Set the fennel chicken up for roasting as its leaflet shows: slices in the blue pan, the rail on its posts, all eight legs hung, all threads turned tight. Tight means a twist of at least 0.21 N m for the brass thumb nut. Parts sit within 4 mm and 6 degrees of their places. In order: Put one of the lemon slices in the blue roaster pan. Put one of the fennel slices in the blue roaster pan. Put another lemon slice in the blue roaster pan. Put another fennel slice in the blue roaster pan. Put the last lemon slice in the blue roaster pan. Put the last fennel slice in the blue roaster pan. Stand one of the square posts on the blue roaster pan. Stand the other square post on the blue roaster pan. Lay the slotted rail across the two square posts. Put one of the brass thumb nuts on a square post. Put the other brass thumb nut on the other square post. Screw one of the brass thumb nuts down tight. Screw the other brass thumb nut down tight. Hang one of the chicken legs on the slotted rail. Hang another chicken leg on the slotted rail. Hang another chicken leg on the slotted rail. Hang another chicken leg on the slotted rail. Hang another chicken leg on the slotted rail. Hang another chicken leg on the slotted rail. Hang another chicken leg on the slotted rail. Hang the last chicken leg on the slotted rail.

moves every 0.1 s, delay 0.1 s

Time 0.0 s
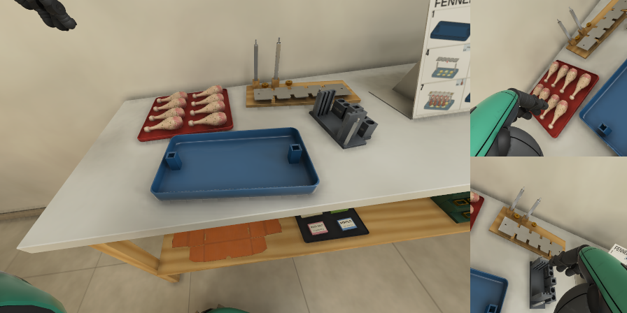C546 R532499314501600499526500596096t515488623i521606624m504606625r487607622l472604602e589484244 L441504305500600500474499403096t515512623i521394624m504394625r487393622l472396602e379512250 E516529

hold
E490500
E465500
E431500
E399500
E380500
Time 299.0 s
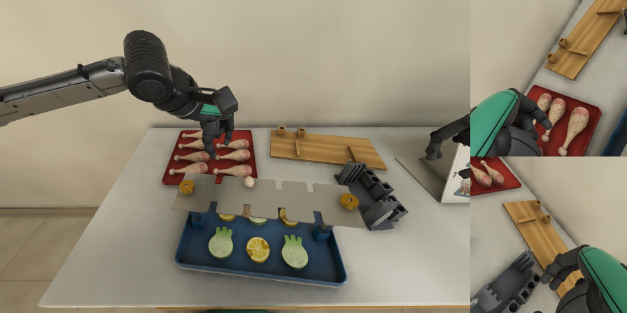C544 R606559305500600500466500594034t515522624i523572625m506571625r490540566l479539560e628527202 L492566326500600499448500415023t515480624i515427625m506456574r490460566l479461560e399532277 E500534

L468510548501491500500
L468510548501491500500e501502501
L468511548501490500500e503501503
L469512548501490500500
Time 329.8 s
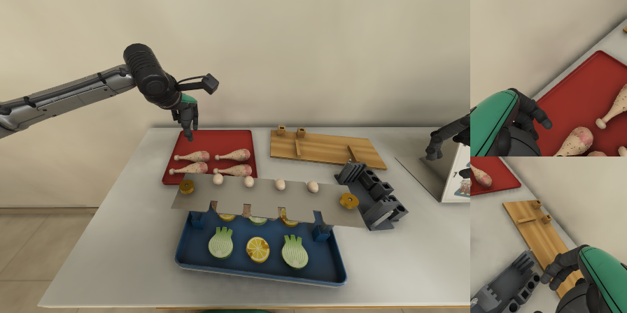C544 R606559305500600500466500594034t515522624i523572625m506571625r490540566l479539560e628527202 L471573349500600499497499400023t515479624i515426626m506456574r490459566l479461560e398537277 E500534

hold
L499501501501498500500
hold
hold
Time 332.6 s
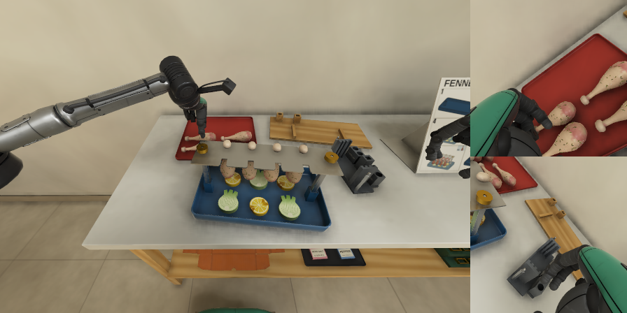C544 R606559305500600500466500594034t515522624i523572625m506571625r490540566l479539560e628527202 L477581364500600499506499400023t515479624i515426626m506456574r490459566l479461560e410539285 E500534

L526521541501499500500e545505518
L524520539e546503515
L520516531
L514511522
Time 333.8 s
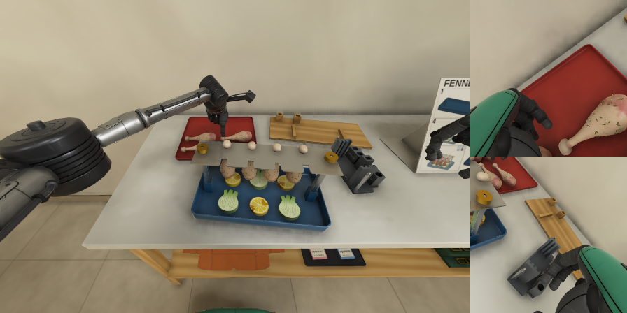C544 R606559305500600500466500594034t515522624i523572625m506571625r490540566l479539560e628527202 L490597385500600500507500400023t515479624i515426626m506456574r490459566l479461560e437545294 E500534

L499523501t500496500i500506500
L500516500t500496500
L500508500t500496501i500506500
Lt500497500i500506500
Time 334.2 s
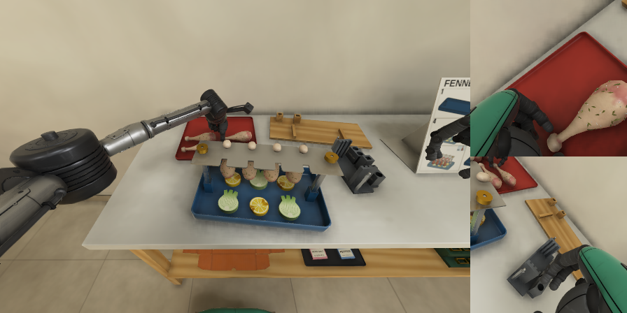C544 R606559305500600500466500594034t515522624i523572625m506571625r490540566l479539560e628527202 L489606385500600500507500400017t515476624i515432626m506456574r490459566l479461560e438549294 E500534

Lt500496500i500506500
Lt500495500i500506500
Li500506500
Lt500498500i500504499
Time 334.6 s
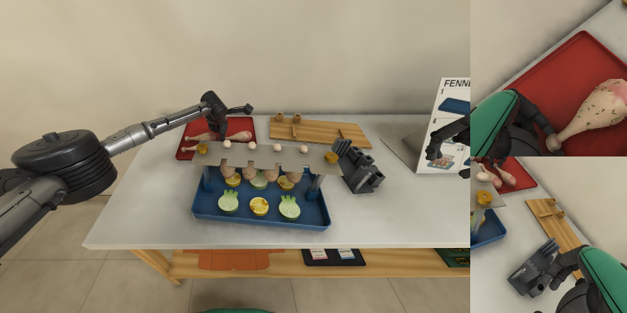C544 R606559305500600500466500594034t515522624i523572625m506571625r490540566l479539560e628527202 L489606385500600500507500400010t515472625i515437626m506456574r490459566l479461560e438549294 E500534

Lt500494498i501508497m500500499r500500499l500500499
Lt501489497i502511496m500500497r500500497l501500497
Lt501488496i502511496
Lt501487496i502512496m500500497r500500497l501499497
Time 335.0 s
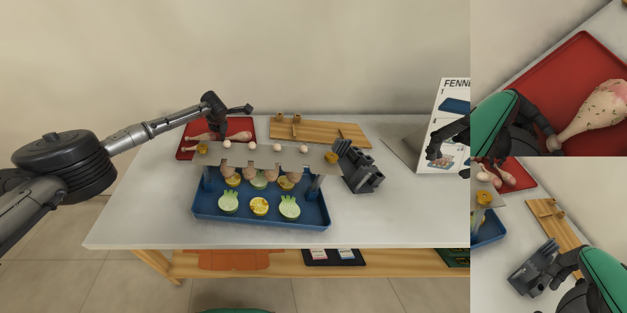C544 R606559305500600500466500594034t515522624i523572625m506571625r490540566l479539560e628527202 L489606385500600500507500400009t515472625i516439625m507456572r490459564l479461558e438549294 E500534

L500497500m500500497r500500497l501499497
L502489500m500500497
L505479500m500500497r500500497l500500498
L509470500
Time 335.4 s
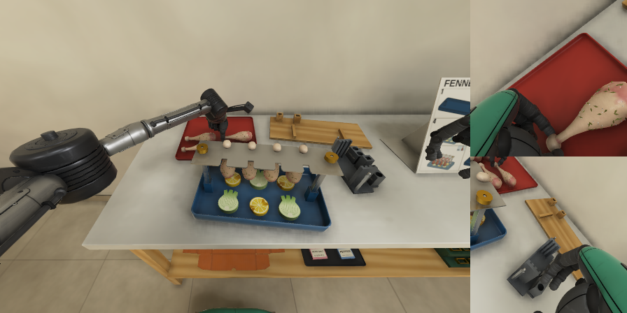C544 R606559305500600500466500594034t515522624i523572625m506571625r490540566l479539560e628527202 L490604385500600500507500400008t516471624i516439625m507456568r490459561l479460554e438549294 E500534

L513465500t500488497m500500497r500499497l500500498e508482504
L520463501e515480503
L526464501e524481503
L533467502t501488497m500500497r500499498l500499499e534483502
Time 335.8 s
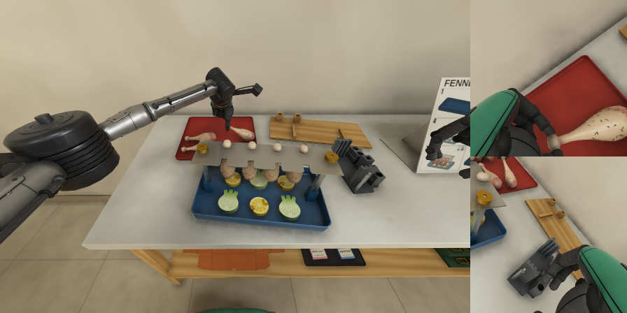C544 R606559305500600500466500594034t515522624i523572625m506571625r490540566l479539560e628527202 L495591386500600500507500400008t515471624i516440625m507456566r490459558l479460552e441542295 E500534

L535468502e539482500
L531463501e536477498
L523455498500501500500e526472496
L511450489500504500500t502488497m500499500r499499499l500499499e501473498
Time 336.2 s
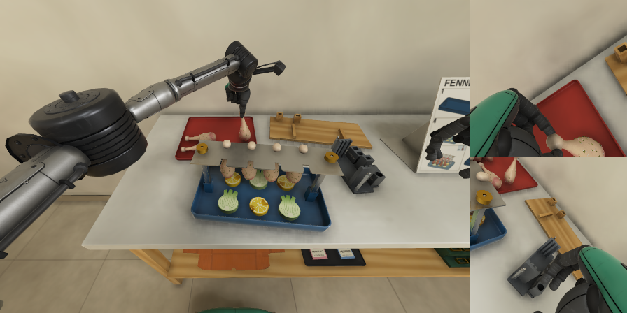C544 R606559305500600500466500594034t515522624i523572625m506571625r490540566l479539560e628527202 L509575386500600500507500400008t515471624i516440625m507456563r490458556l478459551e455534295 E500534

L502449479501507500500
L495449473501508500500
L492450469500509499500
L492450467499510499500
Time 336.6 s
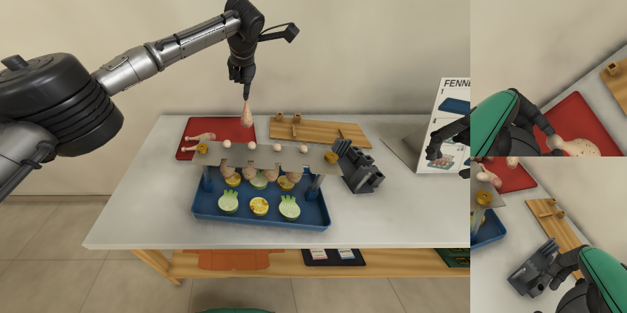C544 R606559305500600500466500594034t515522624i523572625m506571625r490540566l479539560e628527202 L510555378500600501498501400009t515471624i516439625m507455563r490457556l478458551e451525295 E500534

L492451465499511500500e472480495
L492456461499511500500e471482493
L490462455499511500500e468487492
L488473449499511500500e466493492
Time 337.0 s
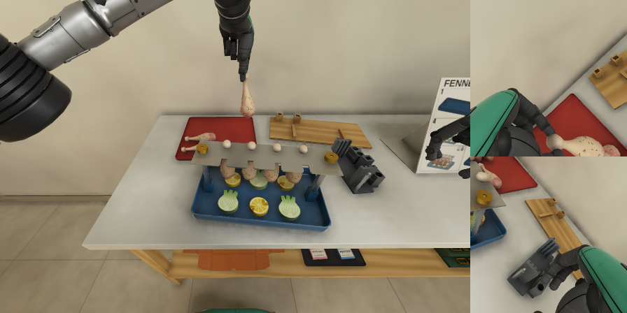C544 R606559305500600500466500594034t515522624i523572625m506571625r490540566l479539560e628527202 L507536363500600501483501401009t515471624i516439625m507455563r490457556l478458551e438517293 E500534

L487482445499511500500e463497490
L487491443499510500500
L487497442499510500500
L487499442499510500500
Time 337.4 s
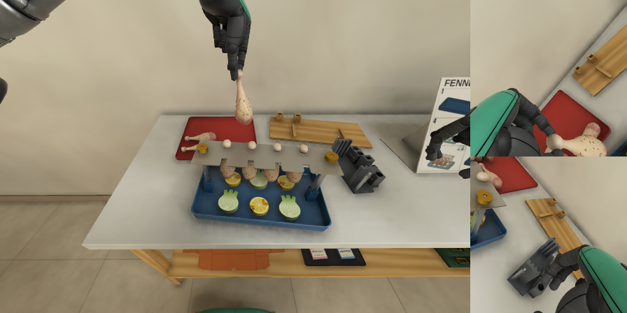C544 R606559305500600500466500594034t515522624i523572625m506571625r490540566l479539560e628527202 L503530341500600501469501405009t515471624i516440625m507455563r490457556l478458551e423516289 E500534

L486500442499510500500
L487504442499511501500e472504486
L487510444499511501500
L489524452499512500500
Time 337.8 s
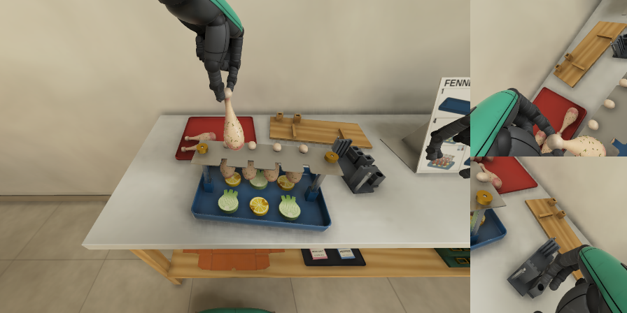C544 R606559305500600500466500594034t515522624i523572625m506571625r490540566l479539560e628527202 L498531317500600502455501411009t515471624i516439625m507455563r490457556l478458551e411518284 E500534

L492539463498513500500
L495551478498512500500
L497555491499511500500
L499555498499509500500
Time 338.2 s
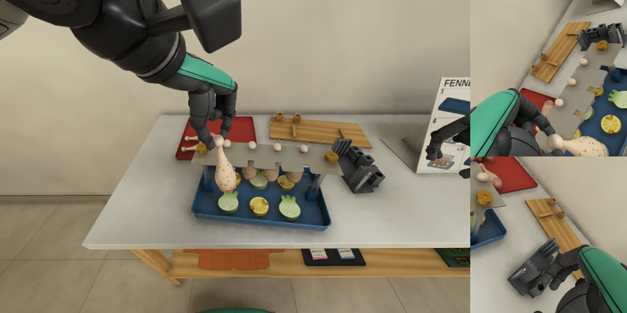C544 R606559305500600500466500594034t515522624i523572625m506571625r490540566l479539560e628527202 L495547304500600501441501419009t515471624i516439625m507455563r490457556l478458551e401527278 E500534

L500550502500508500500
L501534509500505500500
L501518515
L501506512500501500500
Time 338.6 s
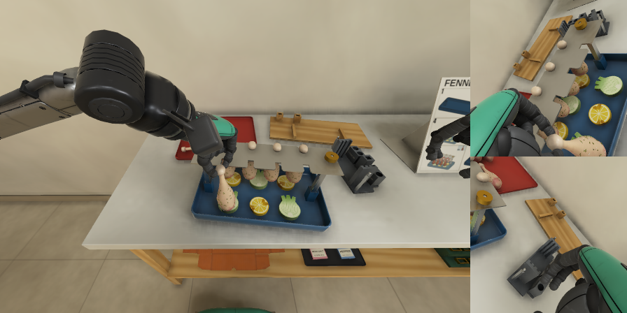C544 R606559305500600500466500594034t515522624i523572625m506571625r490540566l479539560e628527202 L495564306500600500433500425009t515471624i516439625m507455563r490457556l478458551e396537275 E500534

hold
hold
hold
L500499500
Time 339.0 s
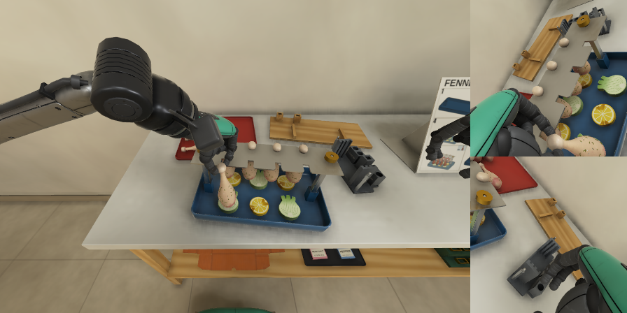C544 R606559305500600500466500594034t515522624i523572625m506571625r490540566l479539560e628527202 L495565308500600500433500426009t515471624i516439625m507455563r490457556l478458551e397538275 E500534

L500499501
L501499504500499500500
L501499508
L501500511500499500500
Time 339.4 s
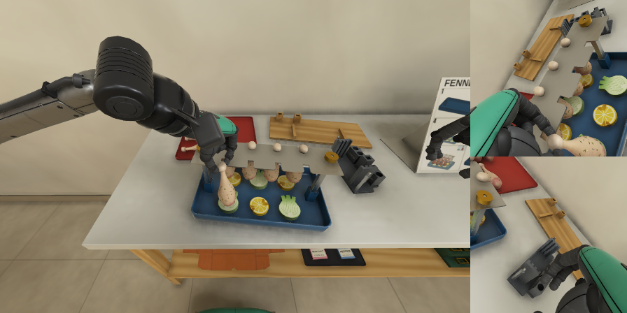C544 R606559305500600500466500594034t515522624i523572625m506571625r490540566l479539560e628527202 L495565309500600500433500425009t515471624i516439625m507455563r490457556l478458551e397538276 E500534

L501500513
L501500512
L501500512
L501501509
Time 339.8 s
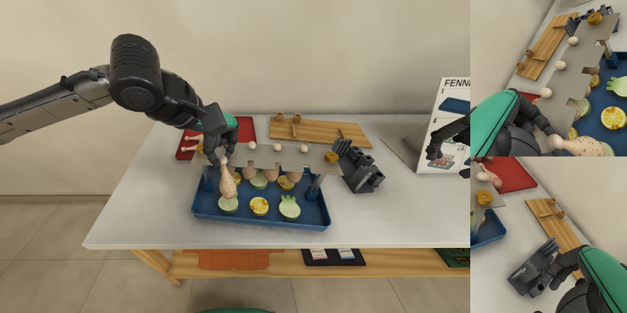C544 R606559305500600500466500594034t515522624i523572625m506571625r490540566l479539560e628527202 L496566314500600500434500425009t515471624i516440625m507455563r490457556l478458551e399539277 E500534

L501502506
L501501503
L500500501
Lt503488497i502511497
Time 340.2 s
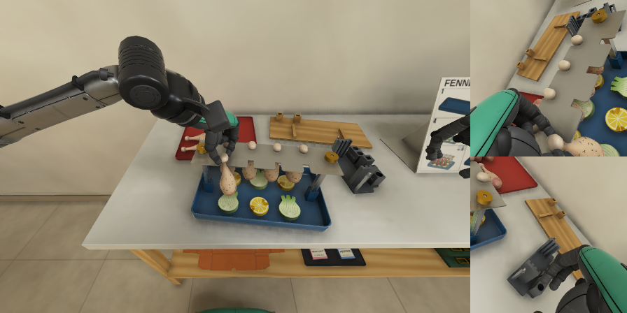C544 R606559305500600500466500594034t515522624i523572625m506571625r490540566l479539560e628527202 L496566317500600500434500425009t515471624i516440625m507455563r490457556l478458551e400539278 E500534

hold
hold
hold
hold
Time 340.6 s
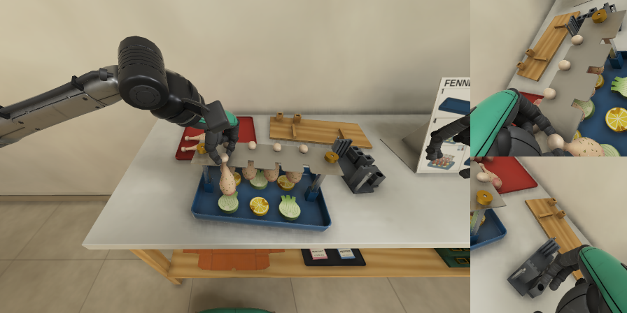C544 R606559305500600500466500594034t515522624i523572625m506571625r490540566l479539560e628527202 L496566317500600500434500425009t516471624i516439626m507455563r490457556l478458551e399539278 E500534

L501499499
hold
hold
hold
Lt501494499i501506499
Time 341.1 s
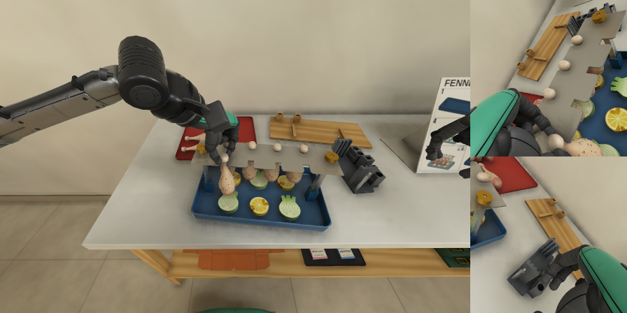C544 R606559305500600500466500594034t515522624i523572625m506571625r490540566l479539560e628527202 L496566317500600500434500425009t516471624i516439626m507455563r490457556l478458551e400539278 E500534

Lt500499500i500501500
Lt500501500i500499500
Lt500501500i500499500
Lt500502499i500498499
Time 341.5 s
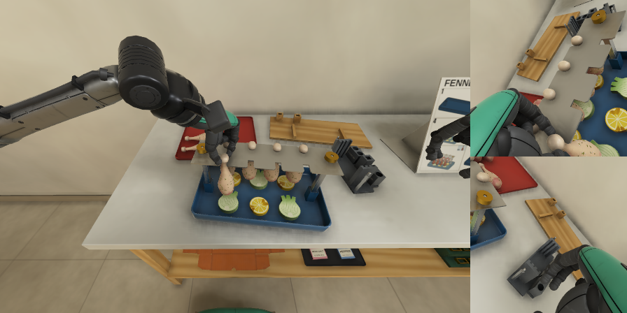C544 R606559305500600500466500594034t515522624i523572625m506571625r490540566l479539560e628527202 L496566317500600500434500425010t516472625i516438626m507455563r490457556l478458551e400539278 E500534

Lt500503500i499497500
Lt500508500i500491500m500502503r500501504l500501503
Lt499505500i499492500m500501503
Lt500502500m500502507r500502507l501502506
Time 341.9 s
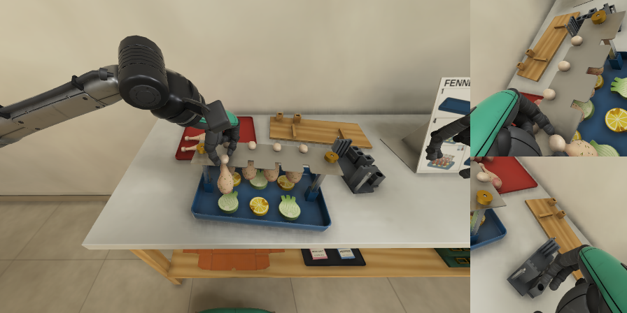C544 R606559305500600500466500594034t515522624i523572625m506571625r490540566l479539560e628527202 L496566317500600500434500425017t516476624i515434626m507455564r490458556l478458551e400539278 E500534

Lt499499500m499501507l501501503
Lm499500506r500500504l501502503
Lm500500502r500500502l501501503
L499494501t500501500i500499500m500500502r500500502
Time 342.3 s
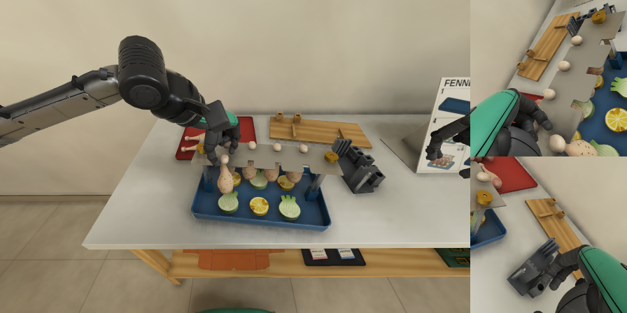C544 R606559305500600500466500594034t515522624i523572625m506571625r490540566l479539560e628527202 L496566317500600500434500425021t515478624i515428626m506457571r490459563l479461556e400539278 E500534

L498483502500499500500m500500502r500500502
L491476511500495500500l500500501
L479478525500490500500m500499501r500500501
L468485538500486500500
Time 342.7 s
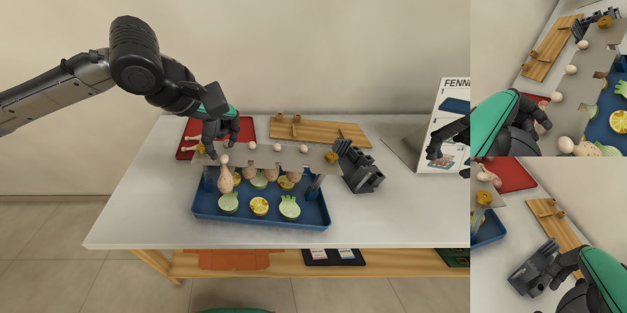C544 R606559305500600500466500594034t515522624i523572625m506571625r490540566l479539560e628527202 L495561319500600500436500423022t515479624i515427626m506457573r490459566l479461559e400537278 E500534

L462493544500484500500
L461498546500483500500
L462500545500483500500e496497496
L462501545500483500500e498496498
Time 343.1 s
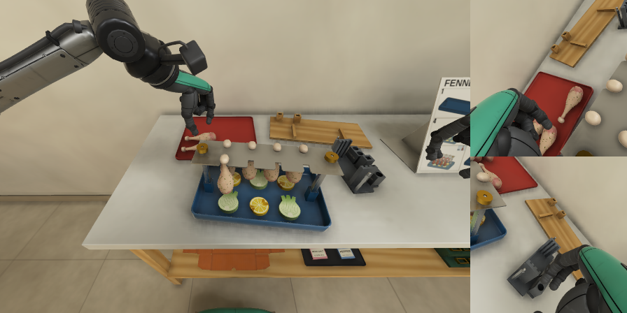C544 R606559305500600500466500594034t515522624i523572625m506571625r490540566l479539560e628527202 L481557335500600500454500411022t515479624i515427626m506457574r490459566l479461559e398536276 E500534

L462501545501483500500
L464509543501482501500
L467520540501481501500
L472534534500481500500
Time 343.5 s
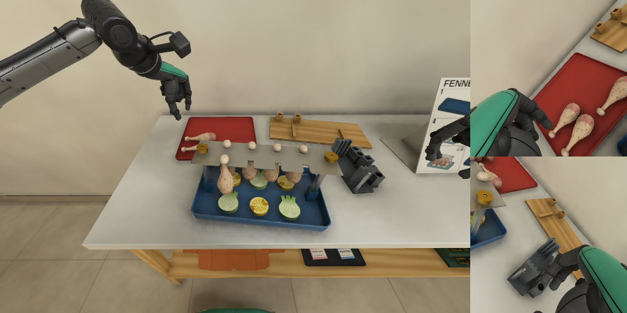C544 R606559305500600500466500594034t515522624i523572625m506571625r490540566l479539560e628527202 L465558354500600500477500403022t515479624i515427626m506457574r490459566l479461559e398536277 E500534

L479544525500481500500
L486552518501482501500
L490556513501483501500e505517502
L493551509501485500500e505515502
